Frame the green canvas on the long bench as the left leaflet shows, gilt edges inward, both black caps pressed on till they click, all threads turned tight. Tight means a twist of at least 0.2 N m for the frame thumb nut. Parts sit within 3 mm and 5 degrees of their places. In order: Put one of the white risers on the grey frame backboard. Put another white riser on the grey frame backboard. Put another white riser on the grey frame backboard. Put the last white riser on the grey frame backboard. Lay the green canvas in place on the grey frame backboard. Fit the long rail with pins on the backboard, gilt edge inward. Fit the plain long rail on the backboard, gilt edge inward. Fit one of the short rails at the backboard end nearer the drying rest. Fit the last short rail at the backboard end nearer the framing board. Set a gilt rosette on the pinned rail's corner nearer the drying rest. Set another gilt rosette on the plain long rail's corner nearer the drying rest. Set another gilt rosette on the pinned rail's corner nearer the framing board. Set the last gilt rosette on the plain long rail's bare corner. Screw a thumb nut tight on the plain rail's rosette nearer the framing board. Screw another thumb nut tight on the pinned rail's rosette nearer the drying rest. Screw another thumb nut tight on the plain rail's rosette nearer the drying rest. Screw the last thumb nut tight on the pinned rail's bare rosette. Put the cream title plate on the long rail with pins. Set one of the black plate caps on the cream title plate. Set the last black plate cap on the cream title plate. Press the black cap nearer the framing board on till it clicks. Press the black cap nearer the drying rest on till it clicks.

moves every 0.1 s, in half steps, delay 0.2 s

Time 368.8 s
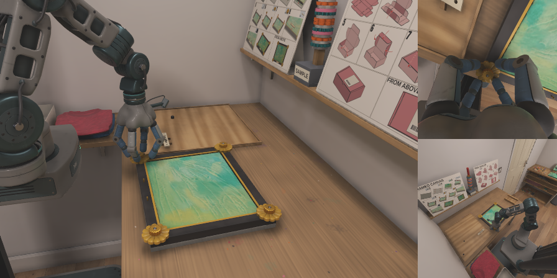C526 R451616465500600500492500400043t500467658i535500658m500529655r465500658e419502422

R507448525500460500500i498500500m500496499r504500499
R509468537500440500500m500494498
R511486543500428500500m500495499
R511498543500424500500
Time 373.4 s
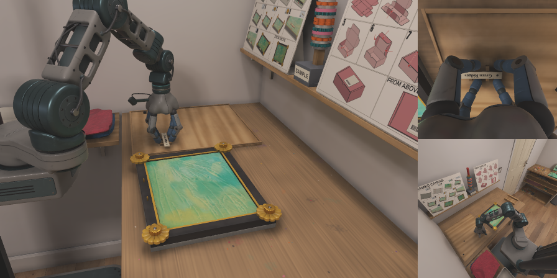C526 R462623510500600500551500586044t500468658i532500657m500532658r468500657e438515457

Rt500506500i495500500m500494500r505500500
Rt500507499i495500500m500494500r505500500
Rt500507499i495500500m500494500r505500500
Rt500506500i495500500m500494500r505500500
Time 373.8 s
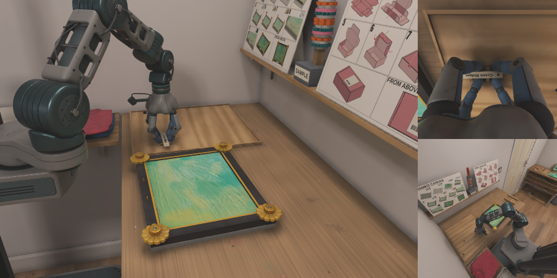C526 R462623510500600500551500586032t500474658i526500658m500525658r474500657e438515457

Rt500502499i497500499m500497499r503500499
Rt500505497i492500496m500492496r507500496
Rt500508496i488500494m500487493r512500494
Rt500508496i488500494
R500486500
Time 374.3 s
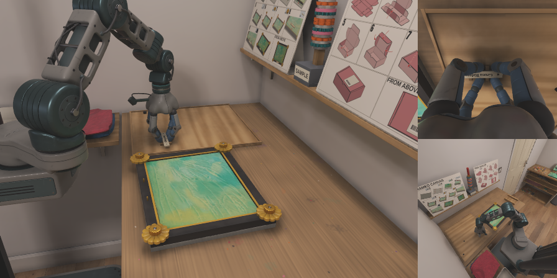C526 R462623510500600500551500586027t500477658i524500658m500523658r476500658e438515457

R500458500
R501430494
R501418482
R503430458
